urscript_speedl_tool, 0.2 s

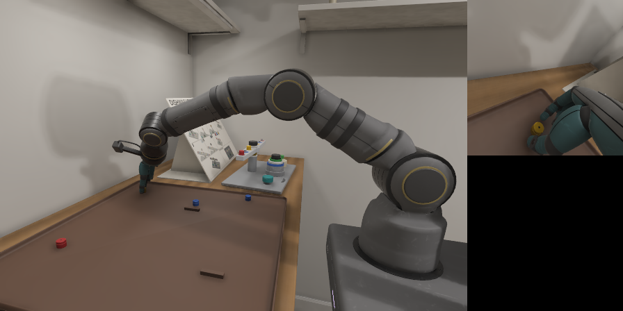R -249 263 694, -25 97 -3, -12 0 99, 17, tips 12 19 105, 13 60 106, 5 37 62. Base. Camera 283, 1 23 97, 100 -3 0

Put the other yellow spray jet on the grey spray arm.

speedl(in_tool([0.008, -0.008, -0.078, 0.01, -0.09, -0.07]), a=5)
rq_move(201)
set_thumb([0.000, 0.000, 0.000])
set_index([0.000, 0.000, 0.000])
set_middle([0.000, 0.000, 0.000])
set_base([0.000, 0.000, 0.00])
